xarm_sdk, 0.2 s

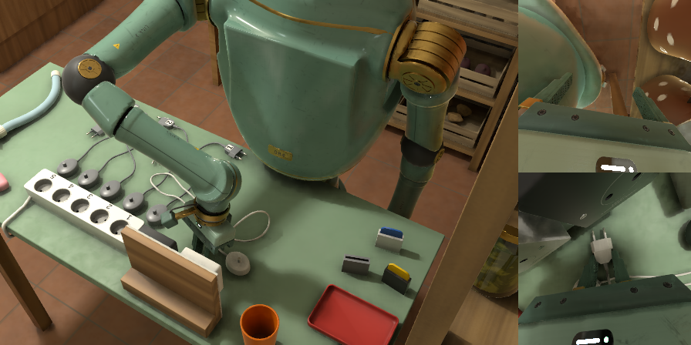R 416 -36 843, 22 -9 -97, -37 -93 0, 26. L -14 253 419, 0 0 -100, 32 95 0, 110. Camera 909 382 1802, -58 -33 -74, -49 87 0
right.set_servo_cartesian([416.4, -36.2, 843.1, 179.9, -13.9, -21.4])
right.set_gripper_position(200)
left.set_servo_cartesian([-14.1, 252.8, 419.1, -179.9, -0.1, 161.3])
left.set_gripper_position(849)

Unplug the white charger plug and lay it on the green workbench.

right.set_servo_cartesian([420.2, -36.5, 835.8, 179.8, -13.8, -21.5])
right.set_gripper_position(0)
left.set_servo_cartesian([-14.0, 252.7, 418.9, -180.0, -0.1, 161.4])
